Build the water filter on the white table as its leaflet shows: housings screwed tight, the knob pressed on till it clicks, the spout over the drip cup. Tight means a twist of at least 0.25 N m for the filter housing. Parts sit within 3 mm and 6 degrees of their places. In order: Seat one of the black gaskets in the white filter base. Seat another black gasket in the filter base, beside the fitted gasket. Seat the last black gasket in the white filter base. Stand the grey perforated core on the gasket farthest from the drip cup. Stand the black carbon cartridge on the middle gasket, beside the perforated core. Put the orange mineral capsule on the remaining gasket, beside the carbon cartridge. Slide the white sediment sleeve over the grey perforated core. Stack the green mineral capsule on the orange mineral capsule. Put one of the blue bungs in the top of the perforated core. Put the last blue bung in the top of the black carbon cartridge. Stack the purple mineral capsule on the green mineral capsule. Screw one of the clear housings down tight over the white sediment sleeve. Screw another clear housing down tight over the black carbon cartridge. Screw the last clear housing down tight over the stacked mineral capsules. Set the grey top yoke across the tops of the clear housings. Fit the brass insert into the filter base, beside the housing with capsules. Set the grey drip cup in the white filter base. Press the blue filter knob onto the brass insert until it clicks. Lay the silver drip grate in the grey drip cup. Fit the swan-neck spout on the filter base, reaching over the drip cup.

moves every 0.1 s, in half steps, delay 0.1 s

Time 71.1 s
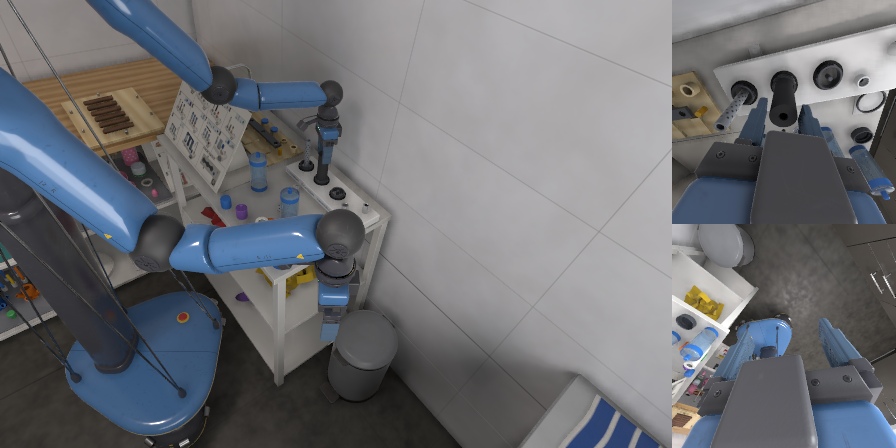C546 R511669349500600500503500400094e436635359 L510700517500600500528500404046e435631492

L469472491501502498500
L444492483501504496500
L419510476501506493500
L401520470502508491500
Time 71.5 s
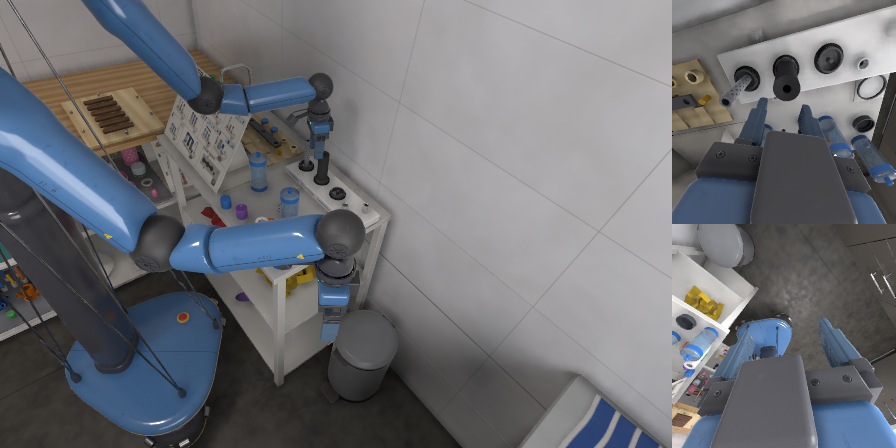C546 R511669349500600500503500400094e436635359 L501695515503600501526500403046e426638490

L400526455503512490500
L405530442503514487500
L417532428501514486500
L430534415501514486500
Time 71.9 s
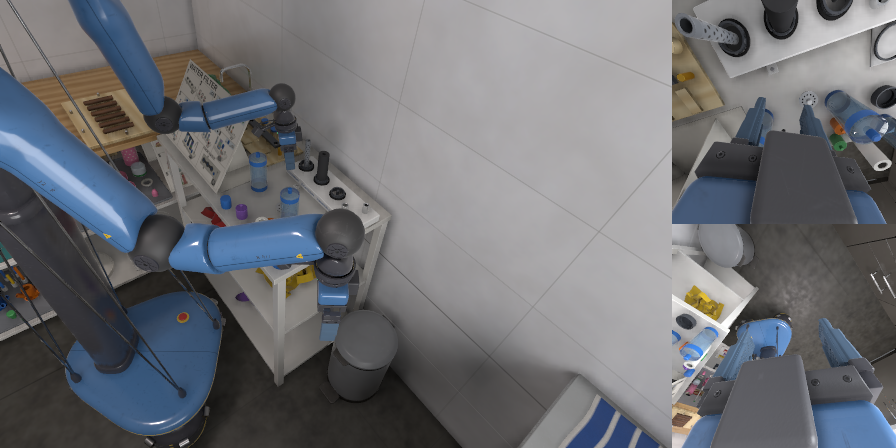C546 R511669349500600500503500400094e436635359 L480701504512599502517500401051e400650481

L448532405503514487500
L466530396501514486500
L487528392500512487500
L502528392499510492500
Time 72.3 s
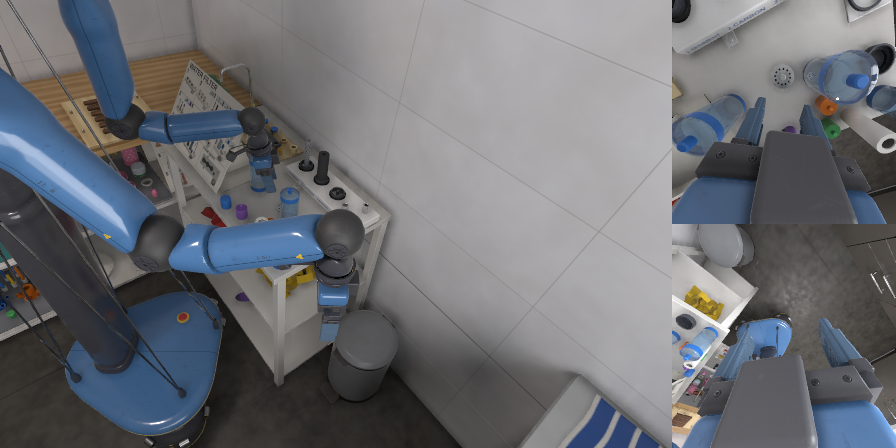C546 R511669349500600500503500400094e436635359 L470708482523597502506501400051e378652474

L510526405499506494500
L512526425498502496500
L510522449
L506518474
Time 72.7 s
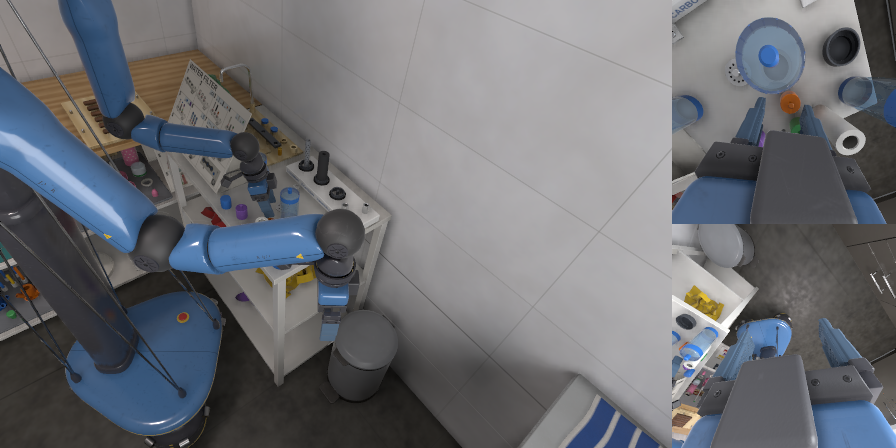C546 R511669349500600500503500400094e436635359 L471714463527596502503501400051e376652475

L502510488
hold
hold
hold
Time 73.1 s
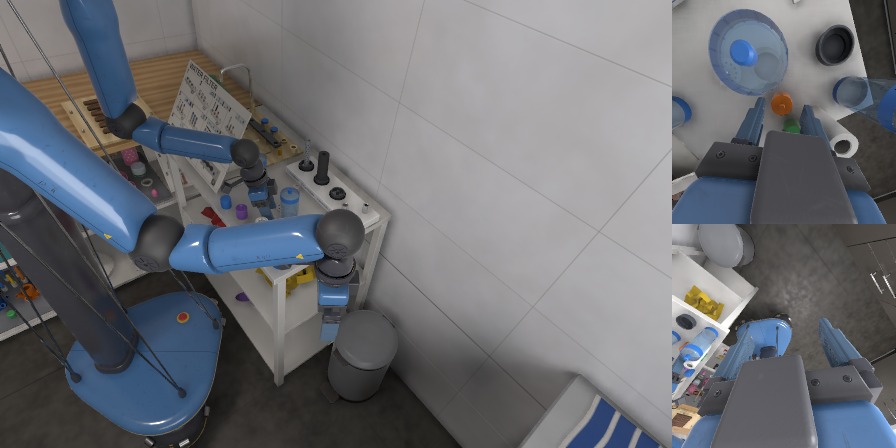C546 R511669349500600500503500400094e436635359 L472716460527596501503500400051e378652475

hold
L502512501
L503526503500502500500
L502540501
L500550500
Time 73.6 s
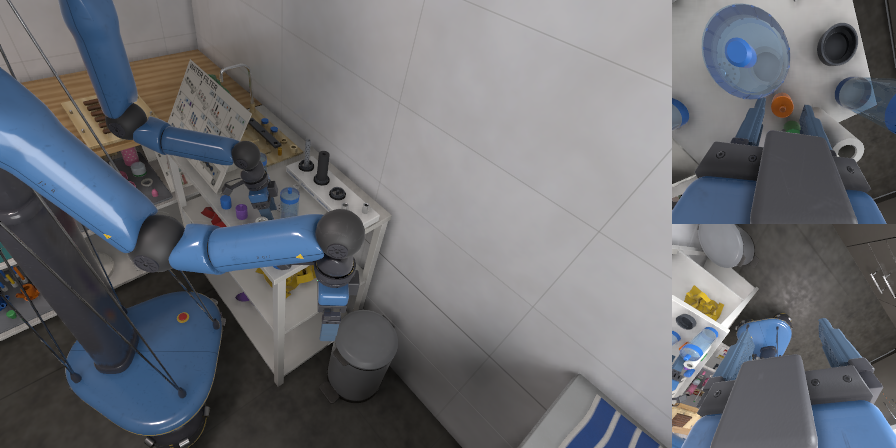C546 R511669349500600500503500400094e436635359 L472719460527596501502500400051e378652474

L500540500
L500522500500500500473
L500510500
hold
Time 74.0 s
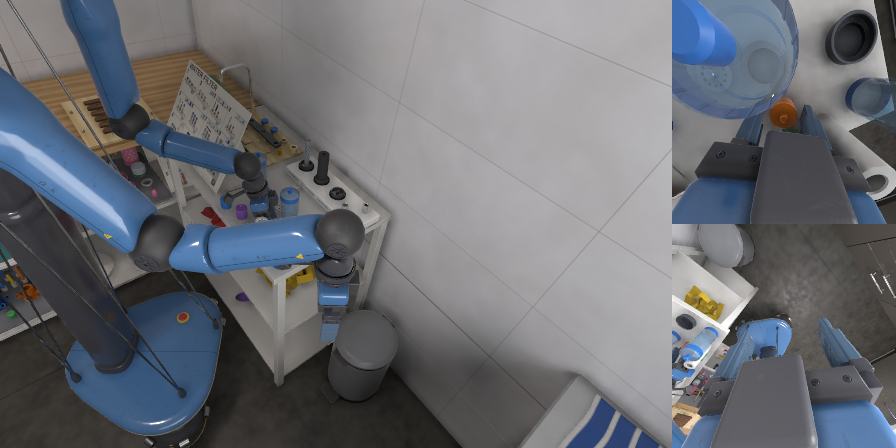C546 R511669349500600500503500400094e436635359 L472727461527596501502500400051e380652474

hold
hold
hold
hold
L497488500
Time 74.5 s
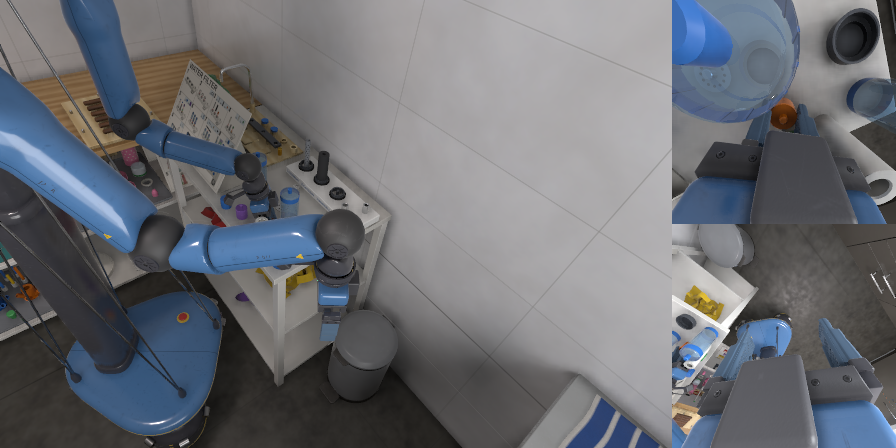C546 R511669349500600500503500400094e436635359 L472728461527596501502500400036e380652474

L492472501500498500500
L478450508500496500500
L469434519500494500500
L476438537500492500500
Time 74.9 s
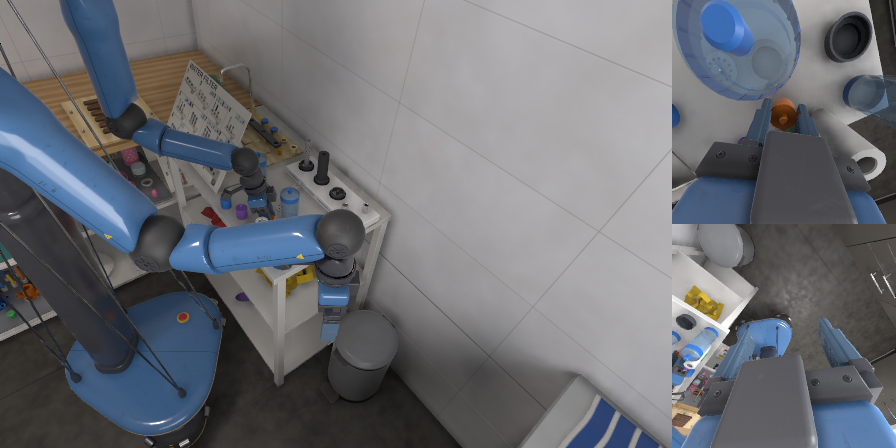C546 R511669349500600500503500400094e436635359 L470721461527596501504500400036e376652475

L491450557500490500500
L510470580500488500500
L529486598502484501500
L551494600502482501500
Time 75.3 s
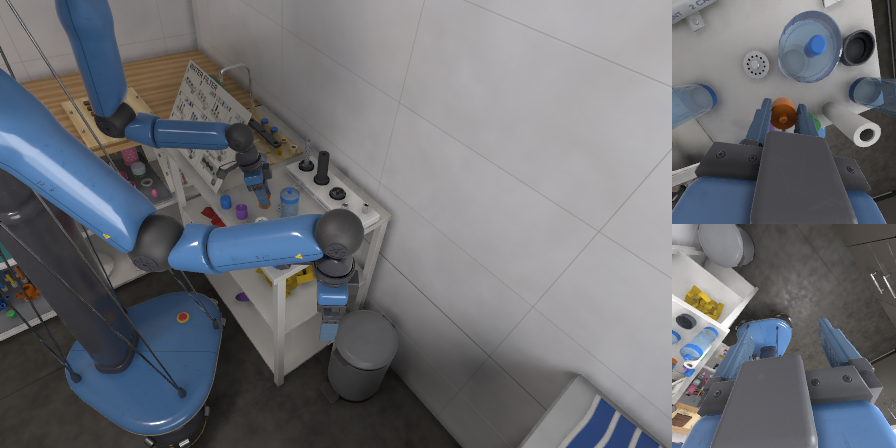C546 R511669349500600500503500400094e436635359 L468710474527596502511499401036e372652474

L569494596503482500500
L583494585503482500500
L594494568501480498500
L605494548501480498500
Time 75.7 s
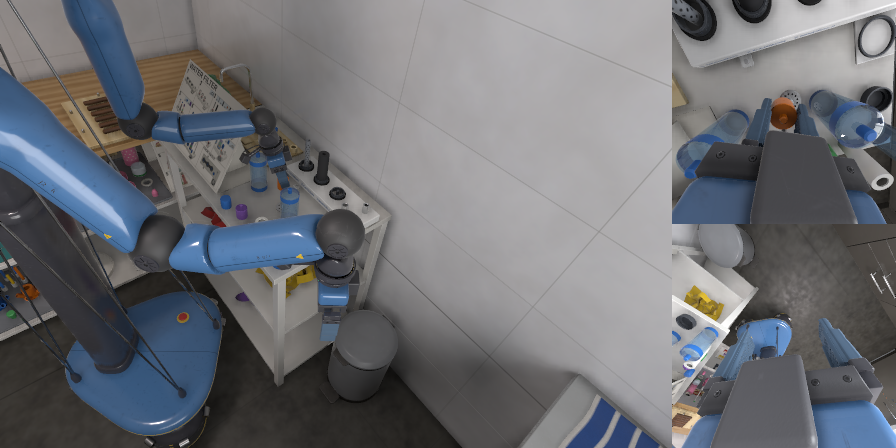C546 R511669349500600500503500400094e436635359 L482709494526596506524500403036e388652476

L613492529500484500500
L616494509500486500500
L613498493501488498500
L600506490501492498500
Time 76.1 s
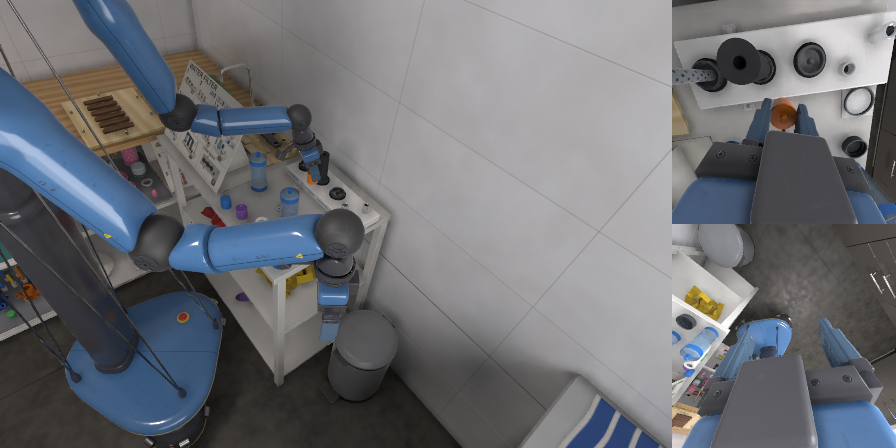C546 R511669349500600500503500400094e436635359 L506709501525596510537500407036e413645481

L579516494
L551518497
L526516500
L510508500
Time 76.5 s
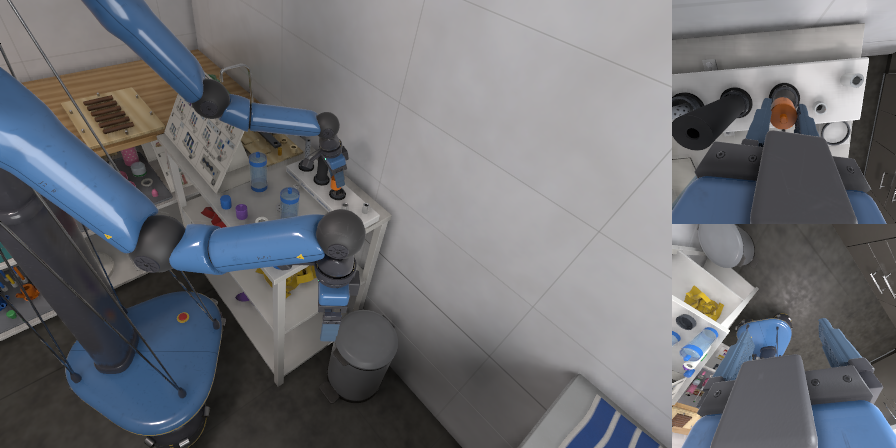C546 R511669349500600500503500400094e436635359 L524712500525596511540500408036e433635482

hold
L500498500
hold
L500500500
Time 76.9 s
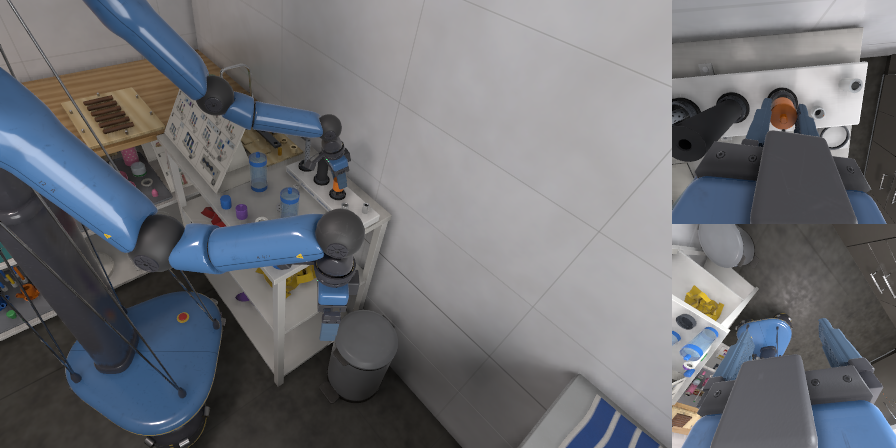C546 R511669349500600500503500400094e436635359 L525713500525596511540500408036e435633482

hold
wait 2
L498502499
L500506500
L500508500
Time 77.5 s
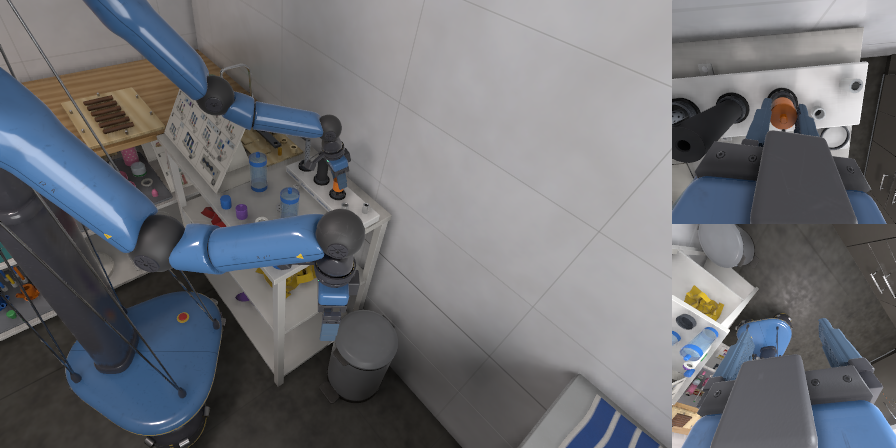C546 R511669349500600500503500400094e436635359 L525713500525596511540500408036e435633482

L500510500
L500510500
L499508502
L497508500
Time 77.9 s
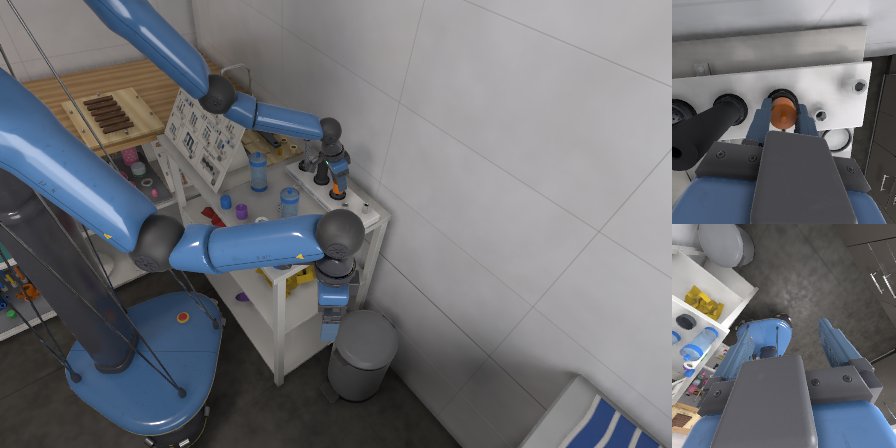C546 R511669349500600500503500400094e436635359 L525716500525596511540500408036e436632483

L500506500
L500508500
L500508500
L500508500
